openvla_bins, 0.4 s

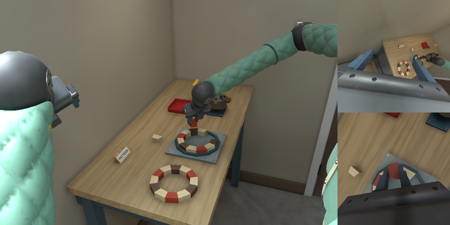R 112 37 1247, -11 54 83, 95 -20 25, 27. L -253 12 571, -21 26 94, 76 -57 32, 110. Base. Camera 1539, -5 -88 -47

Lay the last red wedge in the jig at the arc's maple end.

174 140 115 125 84 105 1 129 127 128 128 128 128 255 128 128 128
